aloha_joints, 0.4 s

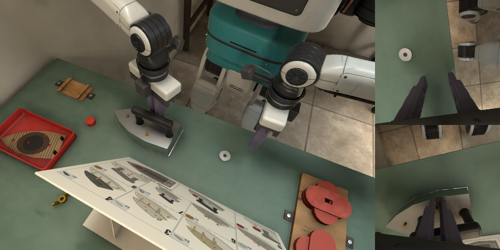R joints 98 34 -104 114 -91 78 -88, 402 -118 53, 4 -1 -100, 23 97 0, 10. L joints 98 44 -105 133 -92 80 6, 310 148 54, 0 0 -100, -99 -13 0, 46. Torso joints 317. Base. Camera 666 118 580, -46 -24 -86, -52 85 4
[1.705, 0.764, -1.826, 2.328, -1.611, 1.389, 0.110, 0.36, 1.706, 0.597, -1.821, 1.991, -1.581, 1.369, -1.528, 0.08, 0.317, 0.000, 0.000, 0.000]

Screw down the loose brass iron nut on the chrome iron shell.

[1.705, 0.764, -1.826, 2.328, -1.611, 1.389, 0.110, 0.36, 1.693, 0.622, -1.807, 2.000, -1.584, 1.363, -1.874, 0.20, 0.317, 0.000, 0.000, 0.000]
